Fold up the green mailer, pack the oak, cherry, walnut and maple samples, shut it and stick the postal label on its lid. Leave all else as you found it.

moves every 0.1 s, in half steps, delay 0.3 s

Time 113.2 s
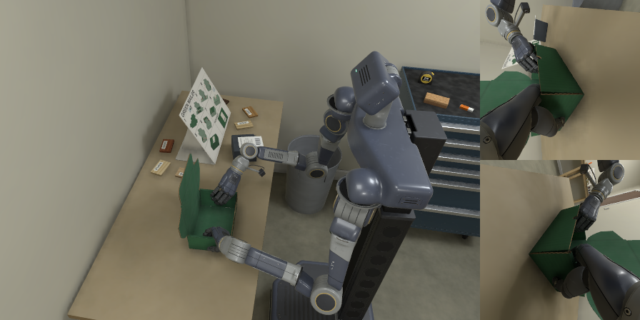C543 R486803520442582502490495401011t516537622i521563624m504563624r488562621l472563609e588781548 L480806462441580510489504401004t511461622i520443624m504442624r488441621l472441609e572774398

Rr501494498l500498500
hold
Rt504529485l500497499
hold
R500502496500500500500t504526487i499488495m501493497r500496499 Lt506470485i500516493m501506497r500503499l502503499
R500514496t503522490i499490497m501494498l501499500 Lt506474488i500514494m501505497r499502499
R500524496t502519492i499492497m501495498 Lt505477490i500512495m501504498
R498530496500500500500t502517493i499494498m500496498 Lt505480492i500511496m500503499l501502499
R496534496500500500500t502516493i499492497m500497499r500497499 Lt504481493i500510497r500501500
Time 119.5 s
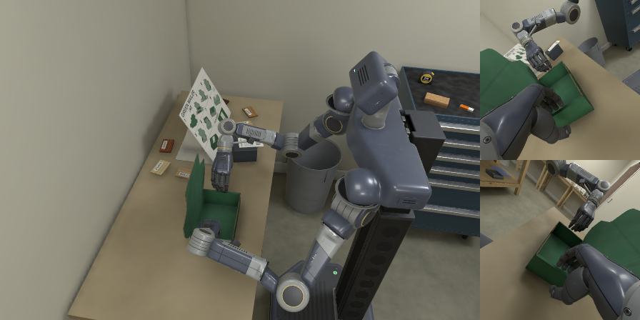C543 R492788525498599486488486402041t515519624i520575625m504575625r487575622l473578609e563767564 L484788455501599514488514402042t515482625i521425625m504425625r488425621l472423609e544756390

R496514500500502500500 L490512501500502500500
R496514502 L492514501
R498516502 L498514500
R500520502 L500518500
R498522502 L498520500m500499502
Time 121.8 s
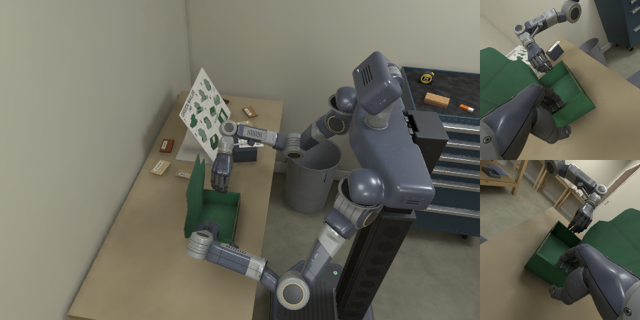C543 R492790525496599483488483402041t515519624i521575626m504574625r487575622l473578609e564768564 L482790456500599517487517402042t515482625i521425625m504426624r488425621l472423609e543756392

Rm499506504e501468544 Lm500493505
R496534504507500495500e499464542
Re497460543
Rm499506505e493456541 Lm500492505
Re490452537
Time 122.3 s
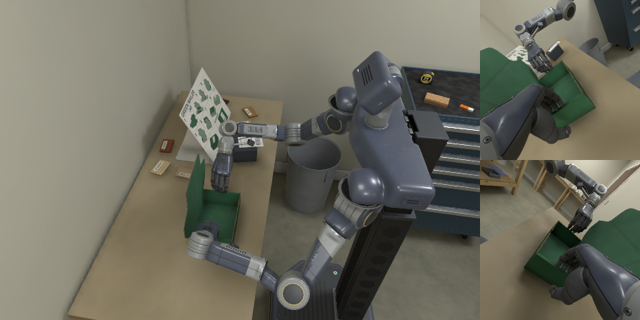C543 R492790525496598483488483402041t515519624i521575626m504574625r487575622l473578609e565760576 L483790456500599517487517402042t515482625i521425625m504426625r488425621l472423609e543756392

Re488450534
Rm499507505e487454528 Lm499492505
hold
Lm499491505
hold
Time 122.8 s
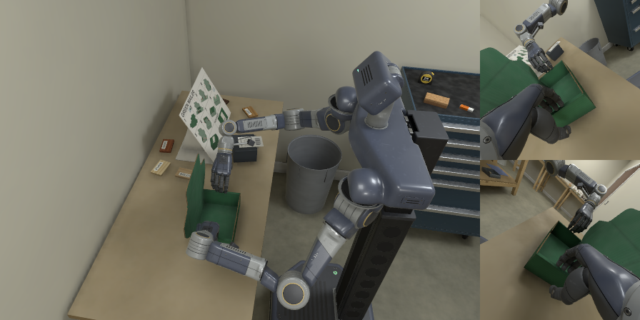C543 R492790525496598483488483402041t515519624i521576626m504574625r487575622l473578609e563748587 L482790456500598517487517402042t515482625i521425625m504426625r488425621l472423609e543756392

Rm498507504
hold
R496524502m498508504 L498516500e496492496
R494500503513502490500 L500478500m499490505e489480489
R496470498515506490500m499507504 L510448499494496497500e496480484
R505438489511514495500m500502501 L531442492494484499500m500502498e523498475
R522410483508524499500m501495497e505450530 L560458481492470499500m501507496e555518470
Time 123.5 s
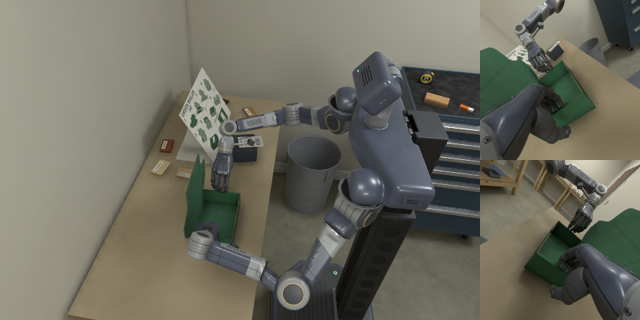C543 R492790525496599483488483402042t515519624i521576626m504576625r487575622l473578609e563744590 L482789455500599516487516402042t515482625i521425625m504425626r488425621l472423609e543755391

R534398476508536499500m501494496e510442533 L578474475492462499500m501507496e577532471
R533400474508542499500m501495497e507436527 L582482475494456499500m500504498e586536480
R532412478508544497500 L580488475494456497500m500502499
R537430488508544497500 L578490475492456497500
R552456500508542497500 L578490477492456497500
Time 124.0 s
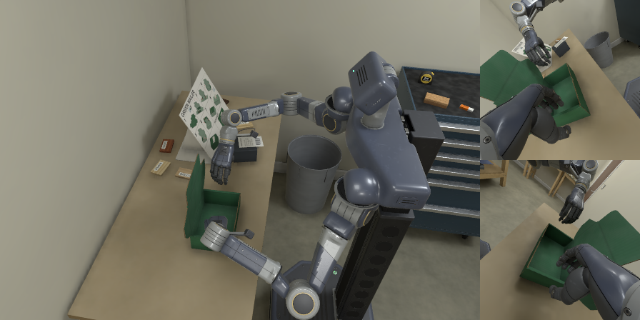C543 R494772523499600493470493405043t515519624i521576626m503577626r487575622l473578609e562732596 L493779452500599510507510401043t515482625i521425625m504423626r488425621l472423609e553758384

R570488516506536497500e552470528 L582488477492456497500
R582524531504528498500e578496531 L584488476492456497500
R585550541502522498500 L570490480494462497500
R582564545502518496500 L537494490496480496500
R575568544502516498500
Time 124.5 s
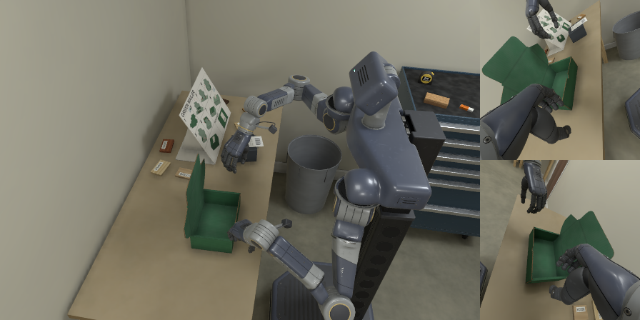C543 R507757522500600501436500423042t515519624i521576626m504575625r487575622l473578609e569718603 L514775445499600503548503412042t515482625i521425625m504425625r488425621l472423609e579768386

R573570544504514498500e619528499
R564556535504512498500
R536528518
R513508505
hold
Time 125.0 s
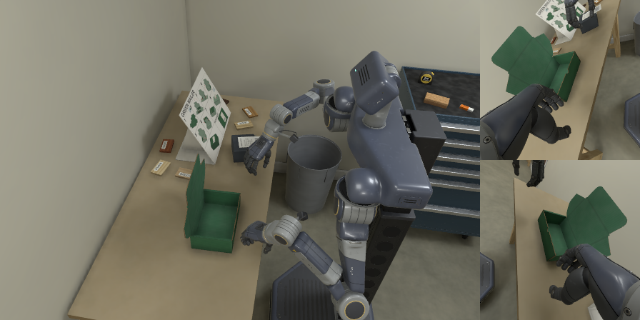C543 R528773534502600503423503436042t515519624i521576626m504575625r487575622l473578609e600726607 L523774442500600500563500422042t515482625i521425625m504425625r488425621l472423609e588771390

hold
hold
hold
R504498498 L506500497
R504498498
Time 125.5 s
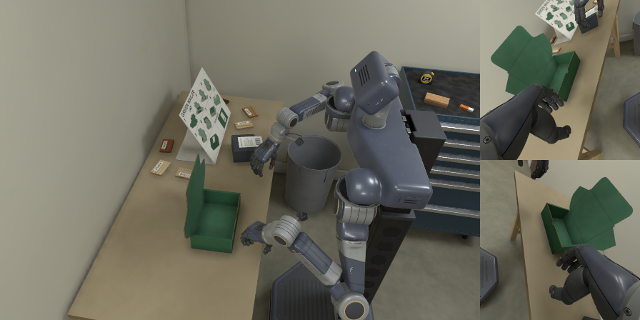C543 R533777536502600504422504438042t515519624i521576626m504575625r487575622l473578609e607727606 L523774442500600500563500422042t515482625i521425625m504425625r488425621l472423609e587771390

hold
hold
hold
B507499507
B520498519
B532497531
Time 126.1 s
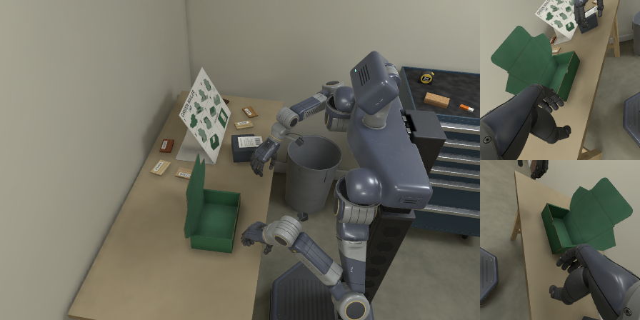C543 R533777536502600504422504438042t515519624i521576626m504575625r487575622l473578609e607727606 L523774442500600500563500422042t515482625i521425625m504425625r488425621l472423609e588772390

B538496536
L492504500 B535496532
B523497521
hold
hold
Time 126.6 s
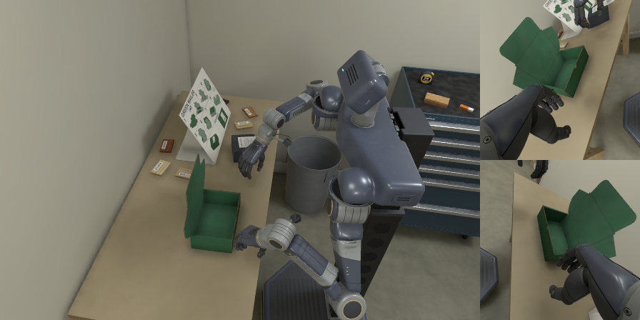C543 R517777532502600504427504432042t515519624i521576626m504575625r487575622l473578609e585727607 L515774437500600500569500427042t515482625i521425625m504425625r488425621l472423609e584772391

hold
R500500500
hold
hold
hold
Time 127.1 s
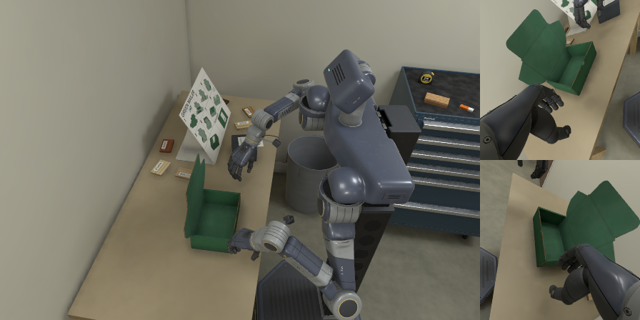C543 R511776529501600504430504429042t515519624i521576626m504575625r487575622l473578609e576727608 L513773435500600500571500430042t515482625i521425625m504425625r488425621l472423609e582772392

hold
hold
hold
E496499
E479496
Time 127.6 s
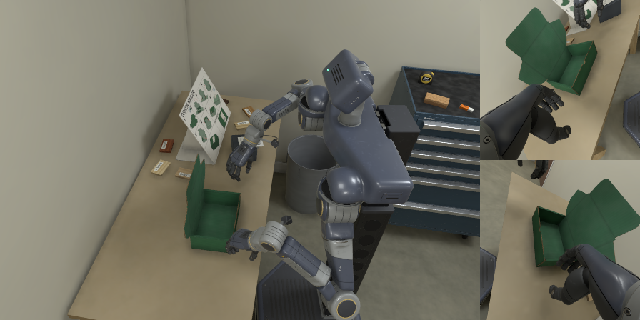C543 R510777530502600504430504429042t515519624i521576626m504575625r487575622l473578609e575727608 L511774435500600500571500430042t515482625i521425625m504425625r488425621l472423609e581772392

E451490
E418482
E389475
E366470
E353468
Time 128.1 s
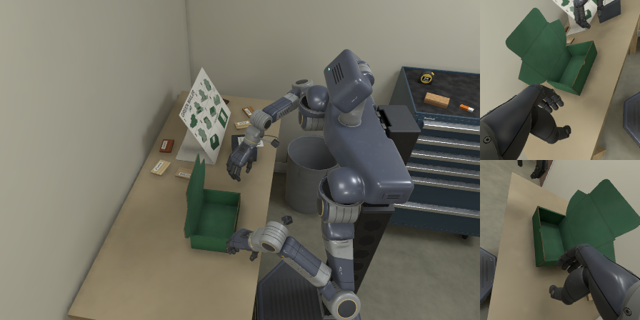C543 R510777530502600504430504429042t515519624i521576626m504575625r487575622l473578609e575727608 L511774435500600500571500430042t515482625i521425625m504425625r488425621l472423609e581772392

E350467
E357469
E375473
E402479
E437486
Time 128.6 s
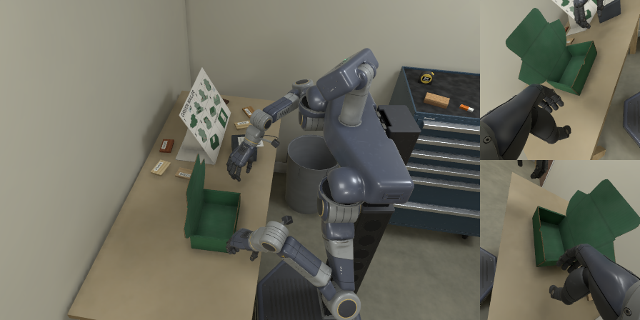C543 R510777530502600504430504429042t515519624i521576626m504575625r487575622l473578609e575727608 L511774435500600500571500430042t515482625i521425625m504425625r488425621l472423609e581772392

hold
hold
hold
hold
hold
